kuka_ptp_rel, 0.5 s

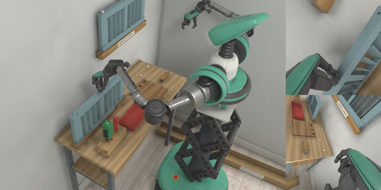R joints 86 97 -71 93 -61 77 131, 401 -479 317, 0 0 -100, 70 71 0, 41, tips 16 9 116, 15 85 118, 6 43 74, -9 40 66, -21 39 59. L joints 74 64 -61 95 62 -74 9, 563 362 262, -1 28 -96, -97 24 8, 0, tips 14 -39 125, 23 -49 125, 6 -53 126, -9 -41 62, -21 -40 56. Torso joints 328. Base. Camera -174 1272 1291, 34 -65 -68, -86 -50 6

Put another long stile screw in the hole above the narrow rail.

R: GRIP(40.3)
L: PTP_REL {A1 1.46, A2 -0.14, A3 1.17, A4 0.18, A5 1.37, A6 -1.99, A7 -0.84}
L: GRIP(28.8)
L: SET_thumb({thumb_x -0.4, thumb_y 10.0, thumb_z 0.0})
L: SET_index({index_x 0.8, index_y -21.9, index_z -2.3})
L: SET_middle({middle_x 0.0, middle_y -17.7, middle_z -0.8})
L: SET_ring({ring_x 0.1, ring_y 0.3, ring_z 3.1})
L: SET_little({little_x -0.4, little_y 1.0, little_z 2.8})
